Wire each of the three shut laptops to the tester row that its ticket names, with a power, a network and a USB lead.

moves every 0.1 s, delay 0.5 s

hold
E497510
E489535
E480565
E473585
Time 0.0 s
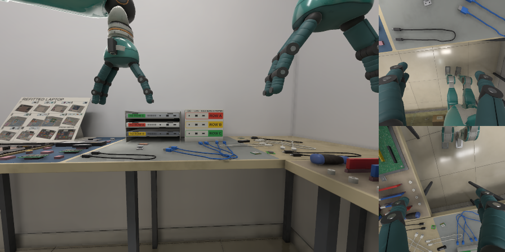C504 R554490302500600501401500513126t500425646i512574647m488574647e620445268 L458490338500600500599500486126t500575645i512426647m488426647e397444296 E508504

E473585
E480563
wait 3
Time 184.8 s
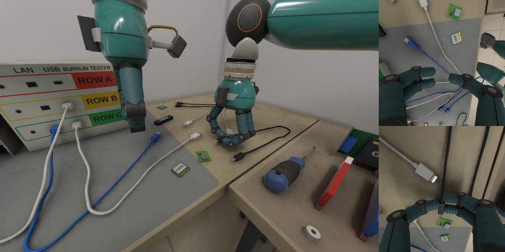C529 R524549316495600495559499419005t500487629i512510630m488510631e596492287 L482528297493600498542501409022t500520629i512481630m488481630e412467293 E500529

R501488544501517500500 L550505509
R501492536501514500500 L543515507501501499500
R501494526500510500500 L536523506501501499500
R501497514 L524524504
R500499505501502499500 L515520503
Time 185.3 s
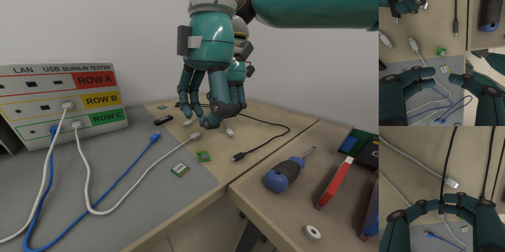C529 R524539334494600495546499411005t500487629i512510630m488510631e588486292 L509529301492600498539501408022t500520629i512481630m488481630e439468299 E500529

L507511501
R500500499501500500500 L502504500
hold
hold
hold
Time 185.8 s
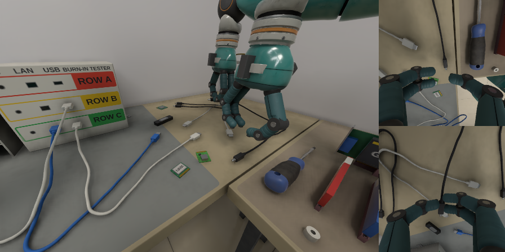C529 R525535350493600496526498404005t500487629i512510630m488510631e578481296 L530538304492600497537500407022t500520629i512481630m488481630e461473297 E500529

hold
Lt500508500i500492500m500492500
Lt500515503i500483505m500483505
Lt500517510i500476516m500476516
Lt500518515
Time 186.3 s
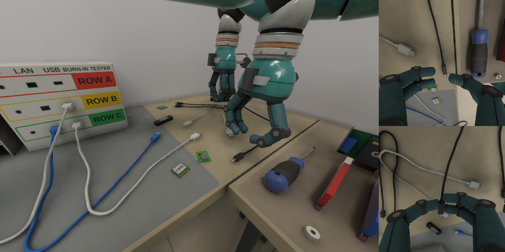C529 R525535350493600498526499403005t500487629i512510630m488510631e578481296 L532540304493600498537501407022t500520629i512481630m488481630e462475297 E500529

hold
Li500497503m500497503
hold
hold
Lt500501499
Lt500501500
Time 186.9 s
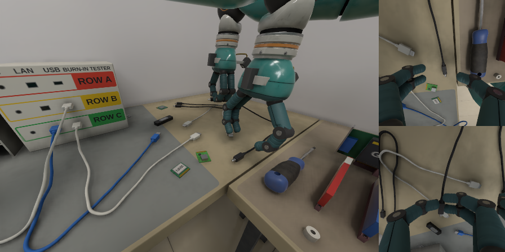C529 R525535350493600498526499403005t500487629i512510630m488510631e578482296 L532540304493600498537501407062t500538639i512459644m488459643e462475297 E500529

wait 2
L497502504506497504500
L493503507511494507500
L492504508509495505500
L492505509
L494508506
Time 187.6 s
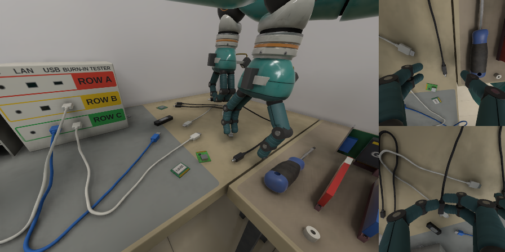C529 R525535350493600498526499403005t500487629i512510630m488510631e578482296 L532540304493600498537501407073t500546645i512456646m488456646e462475297 E500529

L497511502
L500512500
L500510500
L500506500e502499500
L500502500e502497500
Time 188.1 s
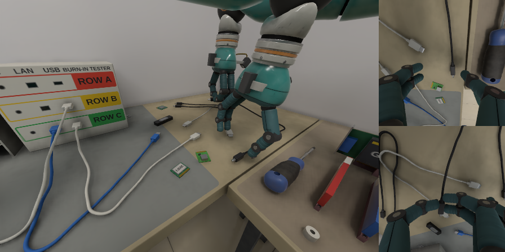C529 R525535350493600498526499403005t500487629i512510630m488510631e578482296 L529542308486599508542513410073t500546645i512456646m488456646e463474297 E500529

L499500502
L497500505
L495500506
L495500507
L496500506
